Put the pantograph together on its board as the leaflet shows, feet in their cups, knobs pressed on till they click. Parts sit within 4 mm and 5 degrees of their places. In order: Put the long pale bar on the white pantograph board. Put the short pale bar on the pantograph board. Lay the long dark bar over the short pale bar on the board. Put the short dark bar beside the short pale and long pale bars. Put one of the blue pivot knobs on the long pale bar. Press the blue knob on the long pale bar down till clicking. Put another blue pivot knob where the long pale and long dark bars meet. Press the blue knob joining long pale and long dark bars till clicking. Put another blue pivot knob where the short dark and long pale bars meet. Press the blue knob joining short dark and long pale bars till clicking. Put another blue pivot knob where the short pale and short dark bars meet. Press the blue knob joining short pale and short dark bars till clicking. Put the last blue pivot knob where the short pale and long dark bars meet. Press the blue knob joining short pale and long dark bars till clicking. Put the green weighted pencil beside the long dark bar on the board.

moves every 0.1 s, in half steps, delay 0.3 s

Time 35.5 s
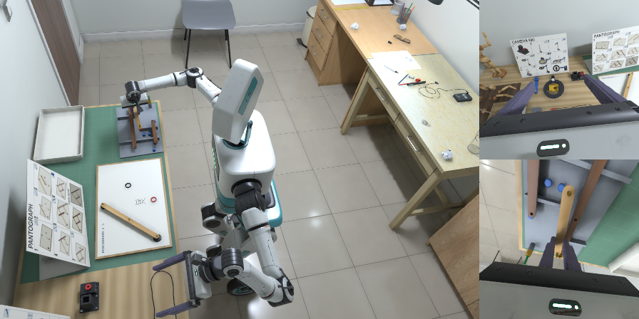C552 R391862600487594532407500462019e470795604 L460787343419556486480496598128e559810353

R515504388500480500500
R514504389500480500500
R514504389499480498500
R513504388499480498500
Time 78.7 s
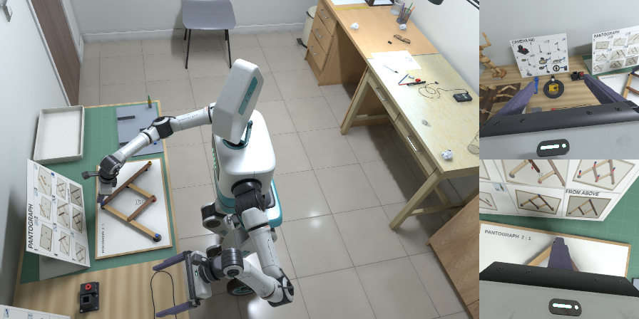C552 R374864465467594492476500597000e440809532 L460787343418556486480496598128e559810353

R503520500
R501528502
R501536502
R502540503
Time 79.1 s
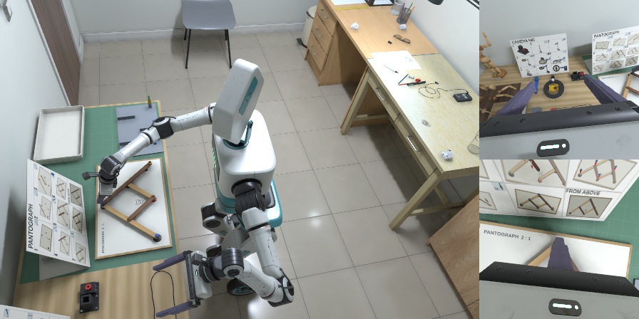C552 R373865465466594492476500597000e440809532 L460787343418556486480496598128e559810353

R502546503
hold
hold
hold
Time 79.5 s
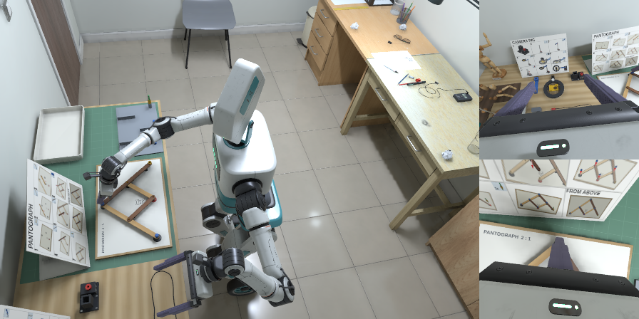C552 R373866465465593491476500597000e440810532 L460787343418556486480496598128e559810353

R502532503
R502518503
R502496503
R503474508500500497528
R507458525
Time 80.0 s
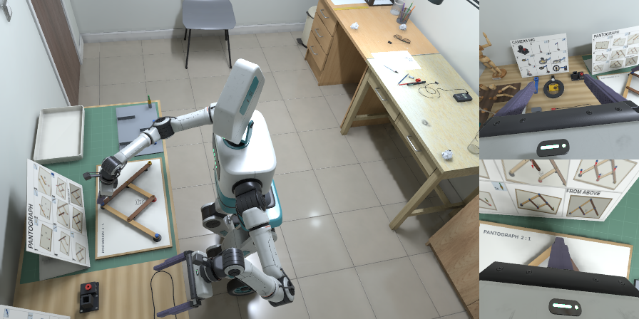C552 R373866465465593492476500597000e440810532 L460787343418556486480496598128e559810353

R513460548
R518476574
R524490595500500500500
R530498605
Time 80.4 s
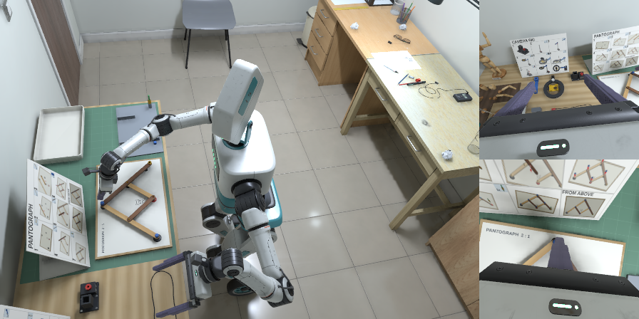C552 R375860469466594492476500597000e439808535 L460787343418556486480496598128e558810352

R531502607
R529506608
R529508608
R529508608
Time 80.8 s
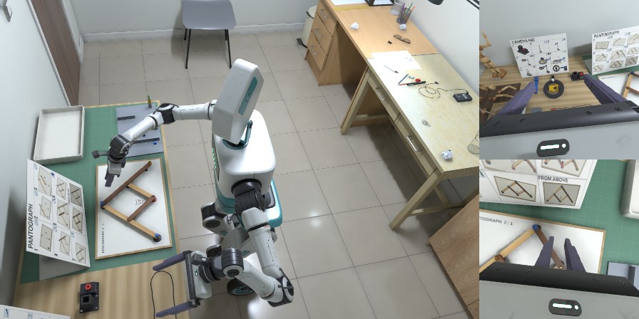C552 R380857489466594492476500597028e441810555 L460787343418556486480496598128e559810353

R529506608502498499500
R528504607
R528506607
R529506608
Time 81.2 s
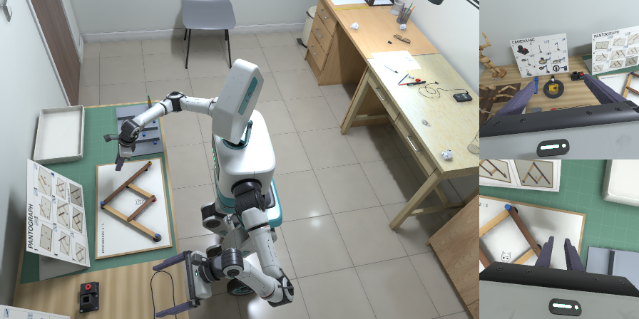C552 R386859513466594492476500597028e450811577 L460787343418556486480496598128e559810353

R529506608
R528506607
R528506607
R531506607
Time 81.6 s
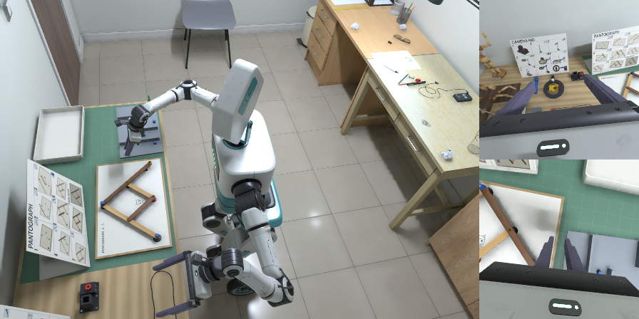C552 R392860537466594492475500597028e463808596 L460787343418556486480496598128e559810353

R530506605
R527510598499498498500
R523514586
R517518565
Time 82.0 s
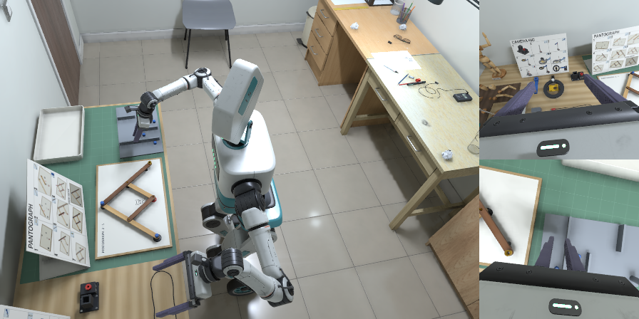C552 R399861560466594492475500597028e480799609 L460787343418556486480496598128e559810353

R511522542
R506522521
R502518506
hold
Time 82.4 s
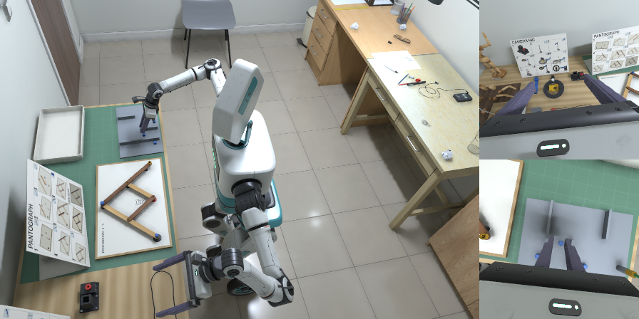C552 R403864577466594491475501597028e492790615 L460787343418556486480496598128e559810353

R500502500
hold
hold
R500512500503500500500
